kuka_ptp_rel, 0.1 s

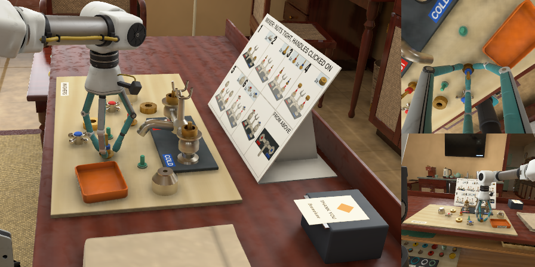R joints 40 55 -56 90 -117 80 19, 476 -308 30, 0 0 -100, -98 -17 0, 28, tips 0 -20 199, 18 10 200, -17 10 200. Torso joints 435. Base. Camera 298 -1375 626, 31 83 -45, 94 -33 6

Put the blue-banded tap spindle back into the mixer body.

GRIP(22.4)
SET_thumb({thumb_x 0.0, thumb_y 3.0, thumb_z 0.1})
SET_index({index_x -2.0, index_y -1.1, index_z 0.0})
SET_middle({middle_x 2.6, middle_y -1.5, middle_z 0.0})
